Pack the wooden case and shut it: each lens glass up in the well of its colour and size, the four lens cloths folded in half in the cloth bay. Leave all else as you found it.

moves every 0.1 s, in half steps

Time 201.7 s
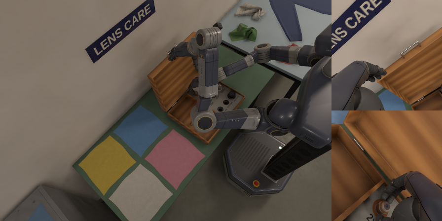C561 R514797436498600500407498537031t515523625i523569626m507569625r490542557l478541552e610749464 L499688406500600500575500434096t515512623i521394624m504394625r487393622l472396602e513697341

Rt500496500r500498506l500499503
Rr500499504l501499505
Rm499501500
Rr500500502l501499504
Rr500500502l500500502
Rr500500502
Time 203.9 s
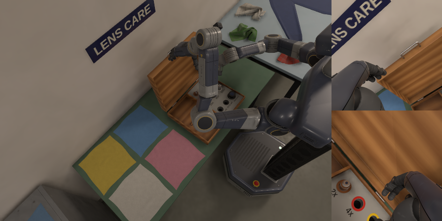C561 R532778454498600500409498541043t515518624i524576626m506576625r490540566l479539560e624745477 L499688406500600500575500434096t515512623i521394624m504394625r487393622l472396602e513697341

R564500564500504497500e568512526
R564498564500504497500e568510523
R562498565e568508518
R558500566500504500500e566506515
R545500567500504500500
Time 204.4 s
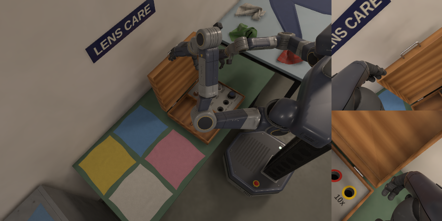C561 R548778473499600501410499544043t515518624i524576626m506576625r490540566l479539560e643748483 L499688406500600500575500434096t515512623i521394624m504394625r487393622l472396602e513697341

R528500571
R509500577500502497500
R491500582
R480500584
R477500583e484476509
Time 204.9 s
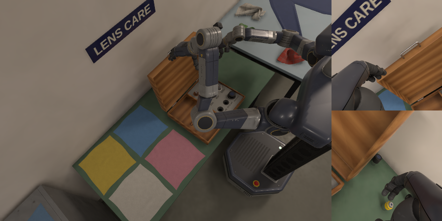C561 R547778494501600500411501545043t515518624i524576626m506576625r490540566l479539560e648746485 L499688406500600500575500434096t515512623i521394624m504394625r487393622l472396602e513697341

R480504581e482478507
R481508575e480484504
R483522560e480494499
R490534540
R496546522
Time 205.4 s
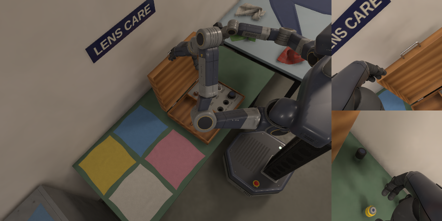C561 R543785511501600500411501545043t515518624i524576626m506576625r490540566l479539560e643742485 L499688406500600500575500434096t515512623i521394624m504394625r487393622l472396602e513697341

R499552508
R501550502
R502546499
R502538499
R502530499
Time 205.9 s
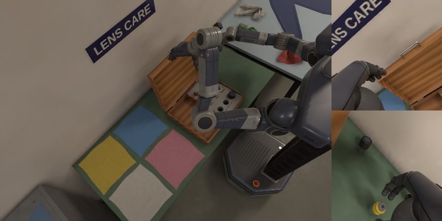C561 R542797512500600500411500545043t515518624i524576626m506576625r490540566l479539560e642748482 L499688406500600500575500434096t515512623i521394624m504394625r487393622l472396602e513697341

R502522499
R502516499
R502508499
hold
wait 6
Rt500506500i500494500m500495500
